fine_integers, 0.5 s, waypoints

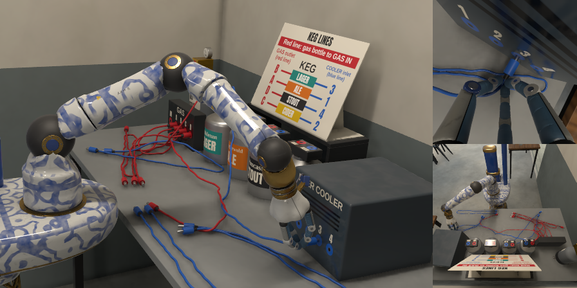R 552 -357 828, 38 -1 -92, -5 -100 -1, 3, tips 0 -13 148, 4 5 147, -7 4 146. Base. Camera -212 -1285 1478, 46 82 -33, 88 -47 6
55216,-35714,82840,30798,-718,6081,262,0,-1315,14787,395,544,14736,-681,433,14613,0,0,0

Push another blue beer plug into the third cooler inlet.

56163,-35689,82798,30274,-697,7967,0,0,-87,14202,-762,-455,13951,318,-160,14016,4,-12,2
